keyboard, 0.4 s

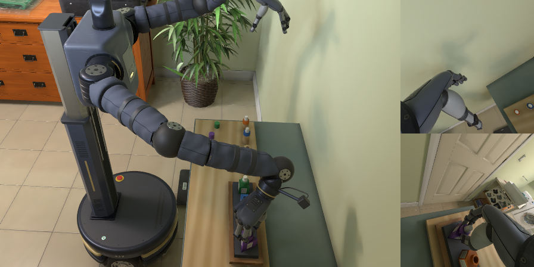R 157 879 550, -1 100 -2, -78 -2 -63, 19, tips 14 30 124, 24 64 124, 7 65 125, -10 43 55, -22 42 51. L 257 534 1176, 0 100 0, -100 0 3, 96, tips 15 12 123, 21 -106 124, 4 -106 125, -13 -107 122, -28 -104 102. Base. Camera 985, 1 66 75, 100 -2 0

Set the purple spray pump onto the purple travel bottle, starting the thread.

R> e12 thumb -3 -16 4 index 1 8 2 middle 0 9 3
